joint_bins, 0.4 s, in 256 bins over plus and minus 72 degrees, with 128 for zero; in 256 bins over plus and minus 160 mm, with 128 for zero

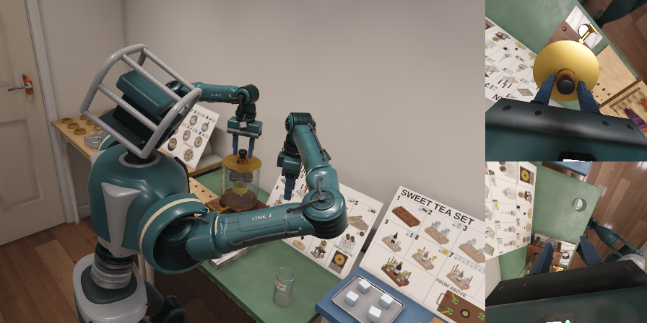R joints 113 36 -86 100 112 -104 114, 421 -138 369, 1 0 -100, -74 -67 -1, 52. L joints 119 35 -93 99 -65 100 -75, 423 131 370, 0 0 -100, -64 76 0, 44. Torso joints 356. Base. Camera -192 -808 907, 49 74 -45, 85 -52 7

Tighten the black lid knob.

128 128 128 128 128 128 128 121 136 127 118 128 133 122 205 102 129 128 128 128
